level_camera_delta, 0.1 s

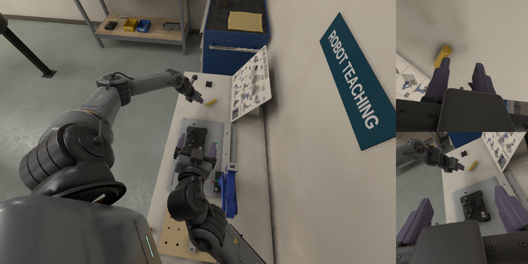R -1 479 221, 12 42 90, 96 20 -22, 94. L 4 784 662, 39 87 30, -77 13 63, 36. Base. Head 61 61. Camera 1603, 0 88 48, 100 0 0

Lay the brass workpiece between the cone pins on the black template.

R500500500 L526503508511514497500 B500500500 E500500
